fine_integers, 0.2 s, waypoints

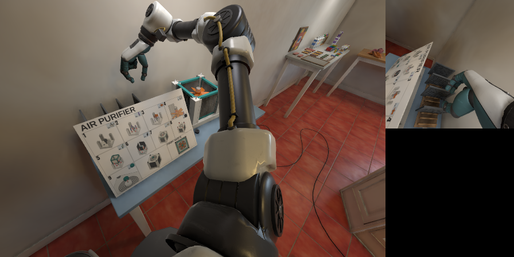R 504 -500 315, 0 0 -100, 64 77 0, 26, tips 15 27 124, 23 67 125, 6 67 125, -10 40 66, -21 39 60. Base. Head -64 42. Camera 77 -81 610, 26 -66 -70, -89 -44 9
50382,-50046,31511,-10728,-29483,31,2577,1518,2663,12400,2344,6732,12498,633,6748,12486,-967,4019,6570,-2144,3907,5960,0,0,0,-11154,7336

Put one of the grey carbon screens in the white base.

50338,-50044,31533,-10738,-29493,18,2582,1536,2736,12349,2347,6738,12497,636,6755,12483,-972,4018,6573,-2130,3911,5920,723,348,1117,-11129,7330
